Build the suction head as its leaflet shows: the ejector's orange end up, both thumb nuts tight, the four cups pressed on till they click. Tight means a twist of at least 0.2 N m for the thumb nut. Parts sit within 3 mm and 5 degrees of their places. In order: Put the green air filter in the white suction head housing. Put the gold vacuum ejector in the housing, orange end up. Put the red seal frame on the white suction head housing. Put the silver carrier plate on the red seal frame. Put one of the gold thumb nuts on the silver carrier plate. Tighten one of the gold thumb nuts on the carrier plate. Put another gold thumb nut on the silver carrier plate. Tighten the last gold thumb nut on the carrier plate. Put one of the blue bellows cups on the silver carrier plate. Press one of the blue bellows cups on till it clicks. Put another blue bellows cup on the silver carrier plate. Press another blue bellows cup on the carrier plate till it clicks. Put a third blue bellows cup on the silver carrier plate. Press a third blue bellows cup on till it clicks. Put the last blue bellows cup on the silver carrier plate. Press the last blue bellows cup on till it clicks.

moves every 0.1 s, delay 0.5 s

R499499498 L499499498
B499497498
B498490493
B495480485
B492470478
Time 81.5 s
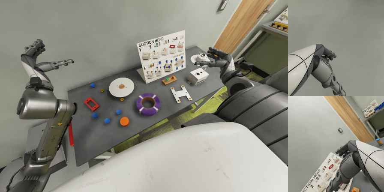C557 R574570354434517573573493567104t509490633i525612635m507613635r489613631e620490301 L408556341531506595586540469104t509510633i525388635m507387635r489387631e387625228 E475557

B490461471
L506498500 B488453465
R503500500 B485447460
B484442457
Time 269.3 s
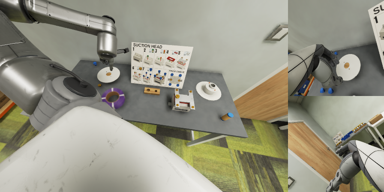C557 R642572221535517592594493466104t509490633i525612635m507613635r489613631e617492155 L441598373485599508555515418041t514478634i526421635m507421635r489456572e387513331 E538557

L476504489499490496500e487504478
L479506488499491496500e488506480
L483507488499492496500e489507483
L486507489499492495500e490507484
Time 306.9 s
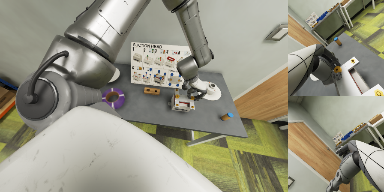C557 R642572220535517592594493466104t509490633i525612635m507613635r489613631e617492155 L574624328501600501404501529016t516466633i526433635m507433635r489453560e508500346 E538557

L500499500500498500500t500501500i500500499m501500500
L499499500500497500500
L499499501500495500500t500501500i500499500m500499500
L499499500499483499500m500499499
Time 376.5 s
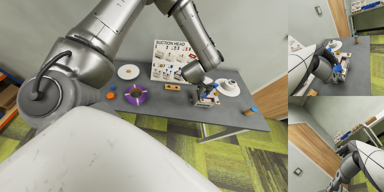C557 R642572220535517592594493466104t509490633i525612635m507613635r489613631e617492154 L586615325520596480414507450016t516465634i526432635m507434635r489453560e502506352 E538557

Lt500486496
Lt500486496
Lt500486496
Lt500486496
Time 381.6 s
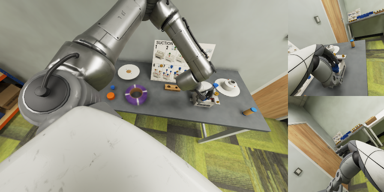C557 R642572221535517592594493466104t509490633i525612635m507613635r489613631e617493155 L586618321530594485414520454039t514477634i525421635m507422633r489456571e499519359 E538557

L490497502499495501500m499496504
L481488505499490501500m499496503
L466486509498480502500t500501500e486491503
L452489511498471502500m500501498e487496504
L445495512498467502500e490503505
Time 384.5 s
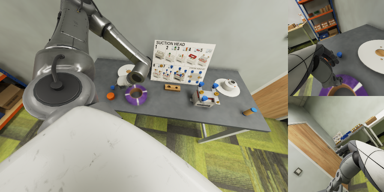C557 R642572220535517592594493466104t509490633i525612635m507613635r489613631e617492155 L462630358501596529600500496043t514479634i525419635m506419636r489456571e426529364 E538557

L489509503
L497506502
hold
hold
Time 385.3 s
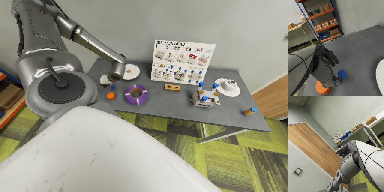C557 R642572221535517592594493466104t509490633i525612635m507613635r489613631e618493154 L436637366501596528600500496043t514479634i525419635m506419636r489456571e407527354 E538557

hold
hold
L500499499
hold
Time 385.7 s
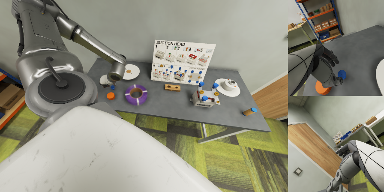C557 R642572221535517592594493466104t509490633i525612635m507613635r489613631e618493154 L436637366501596529600500496043t514479634i525419635m506419636r489456571e407527354 E538557

hold
L499504500
L499511501501500500500
L499516501
L500519502
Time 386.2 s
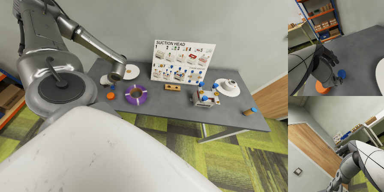C557 R642572221535517592594493466104t509490633i525612635m507613635r489613631e618493154 L437637366501596529600500496043t514479634i525419635m506419636r489456571e408527355 E538557

L499517502
L500513501
L500507500
hold
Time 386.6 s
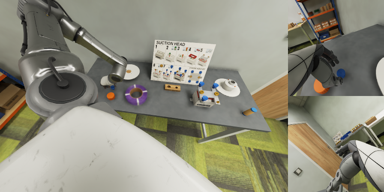C557 R642572221535517592594493466104t509490633i525612635m507613635r489613631e618493154 L437641366501596529600500496043t514479634i525419635m506419636r489456571e410530357 E538557

hold
Lm500501500
Lt501496500i500503500m500504500
Lt501495500i500504500m500506500
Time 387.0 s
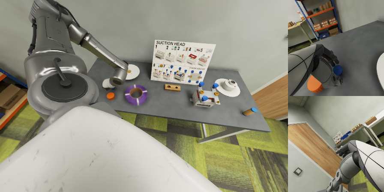C557 R642572220535517592594493466104t509490633i525612635m507613635r489613631e618493154 L437647367501596529600500496043t514479634i525419635m506419636r489456571e413534359 E538557

Li500504500
Lt501496500i500504500m500506500
Lt501497500i500504500m500506500
Lt501497500i500504500m500506500
Lt501497500i500504500m500506499
Lt501496500i500504500m500506499
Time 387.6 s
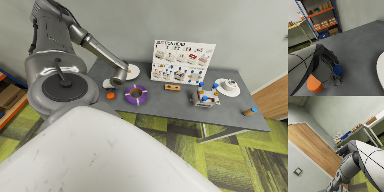C557 R642572220535517592594493466104t509490633i525612635m507613635r489613631e618493154 L437647367501596529600500496038t514476634i525422635m506423636r489456571e413534359 E538557

Lt500501500i500504500m500501500
Li500505500
Lt500496499i500501500m500502499
Lt501488498i499502499m500505498r500500498
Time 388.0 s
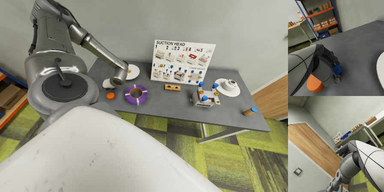C557 R642572221535517592594493466104t509490633i525612635m507613635r489613631e618493154 L437647367501596529600500496027t515472634i525427635m506430636r489456571e413534359 E538557

Lt501485497i499503499m500506498r500500497
Lt501490498m500504499r500500497
L499498499t501490498i500505499m500506498r500500497
L499494499t500491498r500500497
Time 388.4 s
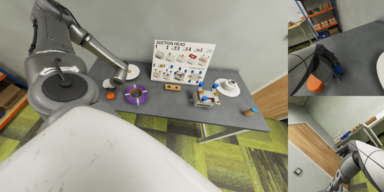C557 R642572221535517592594493466104t509490633i525612635m507613635r489613631e618493154 L437647367501596529600500496025t515473634i526431636m506432636r489456571e413534359 E538557

L499489499t501490497i499506498m500507497r500500497
L500486499t500490497r500500497
L500486500t500490498r500499497
L499489500t500490498m500506498r500499497
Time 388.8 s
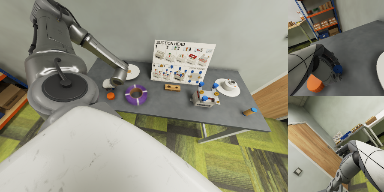C557 R642572221535517592594493466104t509490633i525612635m507613635r489613631e618493154 L437647367501596529600500496021t515469634i525430636m507433635r489456568e413534359 E538557

L499493499t500490498i500504499
Lt500490497r500499498
Lt500490497
Lt500490497r500499499
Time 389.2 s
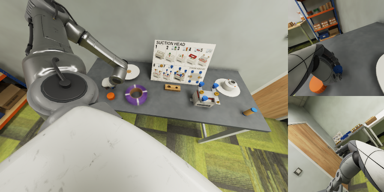C557 R642572220535517592594493466104t509490633i525612635m507613635r489613631e618493154 L437643367501596529600500496019t515468634i525432635m507434635r489456565e411531357 E538557

Lt500490498r500499499
L507497498t500491498e509498505
L519494495t500491498
L532490492t500490498
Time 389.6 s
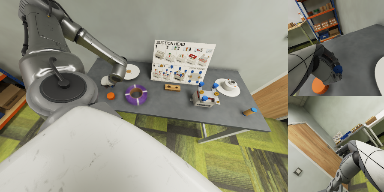C557 R642572221535517592594493466104t509490633i525612635m507613635r489613631e618493154 L437640367501596529600500496019t515468634i526432635m507435635r489455562e409529356 E538557

L542487488500499500500t500490497
L549484487t500490497m499506498
L551482486t500488497i499505499
L550481486t500487496i499506498m499508497e546501515
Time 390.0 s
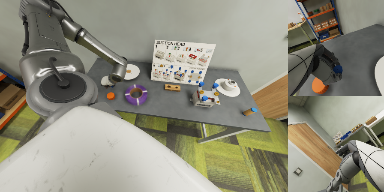C557 R642572221535517592594493466104t509490633i525612635m507613635r489613631e618493154 L439639367501596529600500496018t516468634i526432635m507435635r489454560e413529358 E538557

L550481486t500486496e548499513
L551482487t500486496i499507498m500508497e550501510
L551482487500501500500t500486496e549500508
L550482487500508499500t500486496e548498504
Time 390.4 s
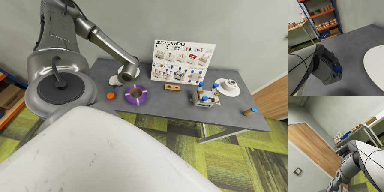C557 R642572221535517592594493466104t509490633i525612635m507613635r489613631e617493154 L458633362501596530600500497018t516468634i526432635m507435635r489454560e428531365 E538557

L549483486500518499500t500486496e546494502
L547484486500527500500t500486496e546490499
L545484487500535500500t500488497i499505499m499507497
L544485488500538500500t499490498i500503500m499506498
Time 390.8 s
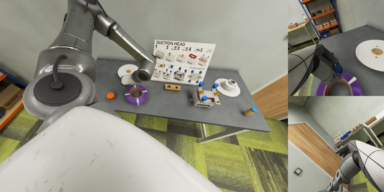C557 R642572220535517592594493466104t509490633i525612635m507613635r489613631e617492155 L477626357500595530600500497017t516467634i525432635m507435635r489454560e443531369 E538557

L543486489500539499500t500489497i500504499
L543487490500539499500t500487496i499506498m500507497
L543487490500539500500t500486496i499507498e519478491
L544488489500540500500t500486496m500508496
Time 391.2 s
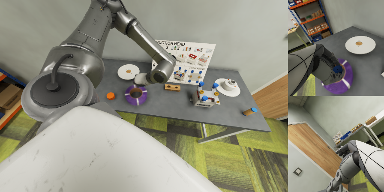C557 R642572220535517592594493466104t509490633i525612635m507613635r489613631e617493154 L499619351507596529596501473017t516467634i525433635m507435635r489454560e464528369 E538557

L545489489500540499500t500486496i499506498
L546490490500539499500t500486496
L546490491499539499500t500486496
L546492491499540499500t499486496e494486496
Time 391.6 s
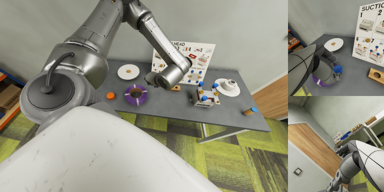C557 R642572220535517592594493466104t509490633i525612635m507613635r489613631e617493155 L521613345523596518561501420017t516467634i526433635m506435635r489454560e479519365 E538557

L546493491500540499500t499486496
L547494491500539499500t499486496
L548496491499539499500t499486496
L548498491499539499500t499486496e509496496
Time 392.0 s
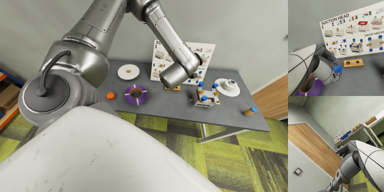C557 R642572220535517592594493466104t509490633i525612635m507613635r489613631e617493155 L542609340528596503506501400016t516467634i525433635m507436635r489454560e481512363 E538557

L549500491499538499500t499486496e521493491
L551501491499530498500t499486496e533496487
L554503491499519497500t499486496e542502484
L553507490499509498500t499486496
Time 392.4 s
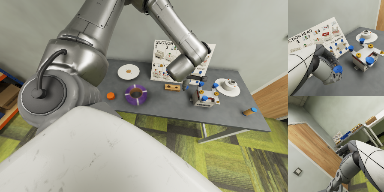C557 R642572220535517592594493466104t509490633i525612635m507613635r489613631e617493155 L563606334523596487449501414016t516467634i525433635m507436635r489454560e482508361 E538557

L552510490t499486496
L547513491t499486496
L541514493499499498500t499486495
L529514496t499486495
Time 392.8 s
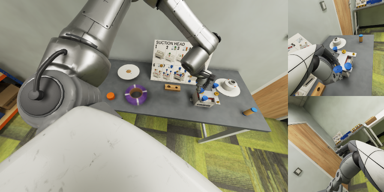C557 R642572220535517592594493466104t509490633i525612635m507613635r489613631e617492154 L582607330514596478416500446016t516467634i525433635m507436635r489454560e491505357 E538557

L515513499t498486496
L505509501t498486496m500507497
L500503501t498486496
L499500500t498485495
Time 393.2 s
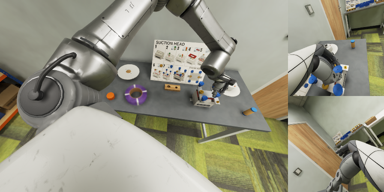C557 R642572220535517592594493466104t509490633i525612635m507613635r489613631e616492155 L606612324512596476412500453016t516467634i525433635m507436635r489454560e513514348 E538557

Lt499484496
Lt499484496
Lt499484496
Lt499483495
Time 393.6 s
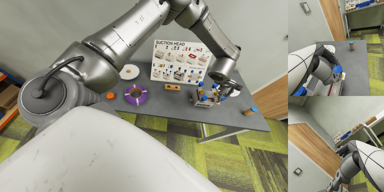C557 R641572220535517592594493466104t509490633i525612635m507613635r489613631e616492155 L612617323513596475412500453018t516468634i525433635m507436635r489454560e516518347 E538557

Lt499482495
L497499500t499483495
L496499500t499483495
Lt499483495
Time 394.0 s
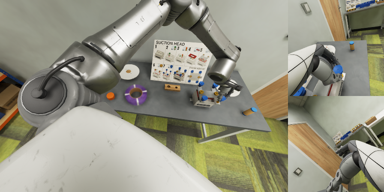C557 R642572220535517592594493466104t509490633i525612635m507613635r489613631e617492155 L613617324514596475412501453020t515470634i526432635m507435635r489454560e517518347 E538557

Lt499482495
Lt499482495
Lt499482495
Lt499482495
L498501498501500501500t499482495
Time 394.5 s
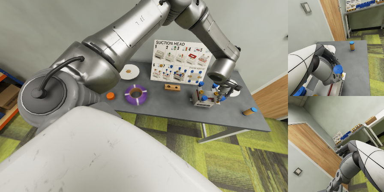C557 R642572220535517592594493466104t509490633i525612635m507613635r489613631e617492155 L612617324514596475412501453021t515470634i526431635m507435635r489454560e516518347 E538557

L498503497501500503500t499482495
L499504497t499482495
L498505499t499482495
L498505500t499482495e505503497
L498505500t499482495m499508497e505503497
L498503499t499482495e503504499
Lt499482495
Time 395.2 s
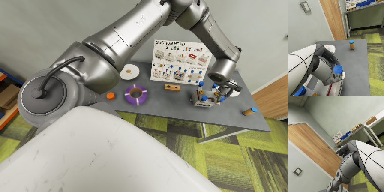C557 R642572220535517592594493466104t509490633i525612635m507613635r489613631e617492155 L612618323512596476412499453021t515470634i526431635m507435635r489454560e518519346 E538557

Lt499482495
Lt499482495
Lt499483495i499507498m500507497
Lt500492498i500503499m500504499
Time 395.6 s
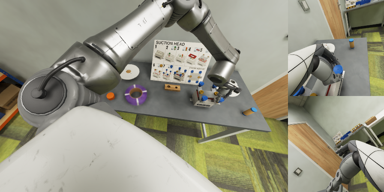C557 R642572220535517592594493466104t509490633i525612635m507613635r489613631e617493155 L612621323511596476412499453021t515470634i526431635m507435635r489454560e519519345 E538557

L498500499501500499500t500501500i499500500m500501500
L498499499i500499500m500499500
L498499499501500499500
L498499500501500498500t500500499i500499500m500499500
Lt500501500i500498500m500498500
L498497499501499498500t499505500i500495500m500493500r500501501
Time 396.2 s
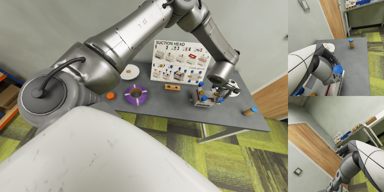C557 R642572220535517592594493466104t509490633i525612635m507613635r489613631e617493154 L612621323512596477412499453022t515471634i526430635m506434636r489454560e519519345 E538557

L498496499t499507500i500492500m500488500r500502505
L498495499501500499500t499505500i500495500m500491500r500503507
L498494499501500499500t500501500r500502507
L498491500501500498500r500500506
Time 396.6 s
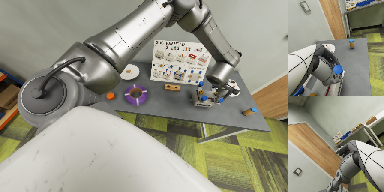C557 R642572220535517592594493466104t509490633i525612635m507613635r489613631e617493155 L612621323514597478412502453025t515472634i526429635m506433636r489454560e519519345 E538557

L498487500r500500504
L495489496501500498500
L491493492502499496500
L488497488503499494500r500500501e494505506
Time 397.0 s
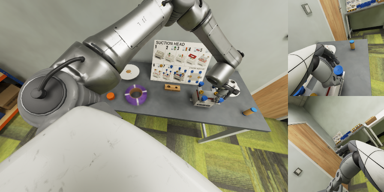C557 R642572220535517592594493466104t509490633i525612635m507613635r489613631e617493155 L612620323516596479412504452040t514478634i526422635m506422636r489457566e518518345 E538557

L487499486504499493500
L489501488504499493500
L493504492502499495500
L496507496
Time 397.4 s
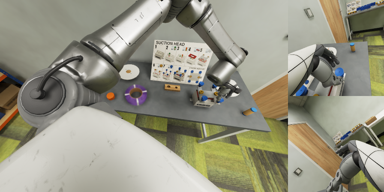C557 R642572220535517592594493466104t509490633i525612635m507613635r489613631e617493155 L611616322520596481413508452039t514477634i526422635m506422636r489457571e516516347 E538557

L498509498
L499508499
L498508499m501499501
L498509500500500501500
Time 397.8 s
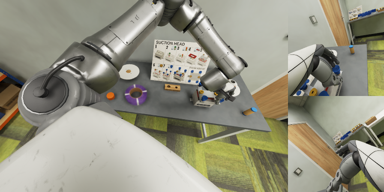C557 R642572220535517592594493466104t509490633i525612635m507613635r489613631e617492155 L608616317529595486415519451039t514477634i526422635m506422636r489457571e513521351 E538557

L498510500
L498510499
hold
Lm499498504
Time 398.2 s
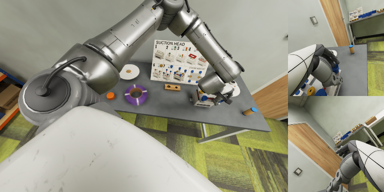C557 R642572221535517592594493466104t509490633i525612635m507613635r489613631e617492155 L608618317530594486415520451038t514477634i526422635m507422634r489457571e513524352 E538557

hold
hold
L496501501499499501500m499497504
L494488503499496501500
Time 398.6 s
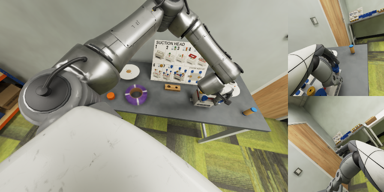C557 R642572221535517592594493466104t509490633i525612635m507613635r489613631e617493155 L608618318531594488415521451038t514477634i526422635m508423633r489457571e514524352 E538557

L487482511499491501500
L476484517498487502500m500501500e485484506
L469491521497485502500m500502498e483489508
L467495524496483502500
L467498525496483502500
L468501525497483502500
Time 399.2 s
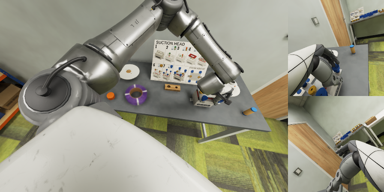C557 R642572221535517592594493466104t509490633i525612635m507613635r489613631e617492155 L607616318531594488417521449039t514477634i526422635m507420637r489457571e512523352 E538557

L468502525497483502500
L467503525496482501500
L467503524496482501500e480501509
L467504524497483501500e481501508
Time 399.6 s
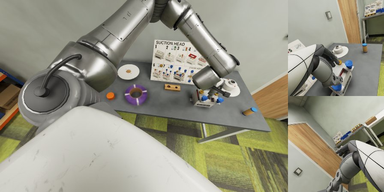C557 R642572221535517592594493466104t509490633i525612635m507613635r489613631e617492155 L594612328531595491432516429039t514477634i526422635m507422636r489457571e502518357 E538557

L468505525497483501500e482503507
L468507525496483500500e481504507
L468508524496483500500e481506507
L468509524497483500500
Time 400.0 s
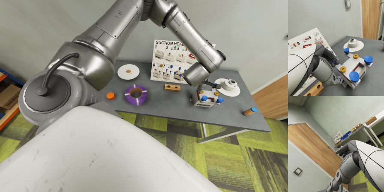C557 R642572220535517592594493466104t509490633i525612635m507613635r489613631e617492155 L581613339532595494452511413039t514477634i526422635m507422636r489457571e492519361 E538557

L471510521497484500500
L476511518497486499500
L482511513498489499500
L488511508499493500500
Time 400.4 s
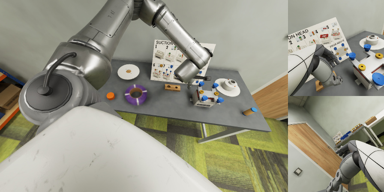C557 R642572220535517592594493466104t509490633i525612635m507613635r489613631e617492155 L569615349533594497472506404039t514477634i526422635m507422636r489457571e486520364 E538557

L493508504500496500500
hold
hold
hold
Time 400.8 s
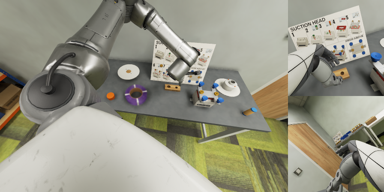C557 R642572220535517592594493466104t509490633i525612635m507613635r489613631e617493154 L557620359534594500498501400039t514477634i526422635m507422636r489457571e477525367 E538557

hold
hold
L500499500
hold
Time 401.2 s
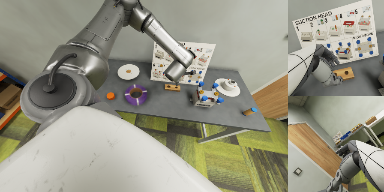C557 R642572220535517592594493466104t509490633i525612635m507613635r489613631e617493154 L554623361534594501503501400039t514477634i526422635m507422636r489457571e476526367 E538557

hold
hold
hold
hold
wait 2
